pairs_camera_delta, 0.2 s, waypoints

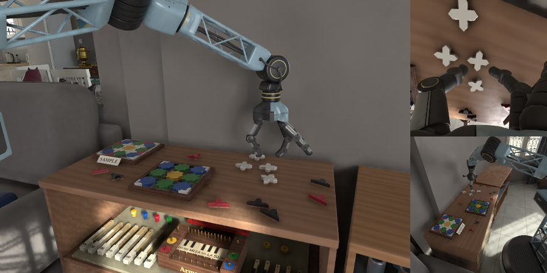R 218 50 957, 4 95 31, 99 1 -15, 42, tips 0 -34 176, 30 125 157, 0 31 178, -30 125 157. Base. Camera 422, -4 -95 -31

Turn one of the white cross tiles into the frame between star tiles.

position x=+3 y=+12 z=+4 rotation rx=+0.1 ry=+3.3 rz=+1.1 grip=-1 thumb thumb_x=+0 thumb_y=+0 thumb_z=+0 index index_x=+0 index_y=+0 index_z=+0 middle middle_x=+0 middle_y=+0 middle_z=+0 ring ring_x=+0 ring_y=+1 ring_z=-1 | base forward=+0 left=+0 turn_left=+0.0
